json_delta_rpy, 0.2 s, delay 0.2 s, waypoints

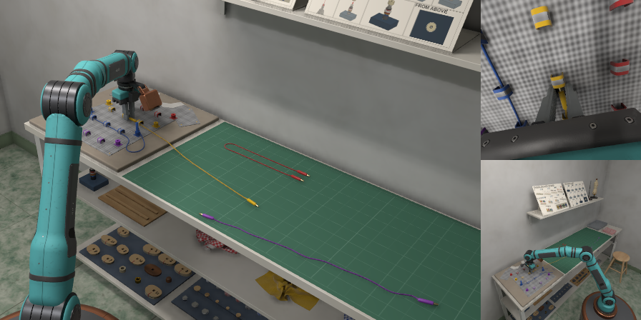R 656 598 34, 0 0 -100, 98 21 0, 17. Base. Camera -240 -1155 1054, 54 65 -53, 78 -62 4

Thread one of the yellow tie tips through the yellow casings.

{"arm": {"position": {"x": 8.8, "y": -40.3, "z": 0.0}, "rotation": {"roll": -0.2, "pitch": 0.4, "yaw": 0.0}}, "base": {"forward": 0.0, "left": -0.2, "turn_left": 0.0}}
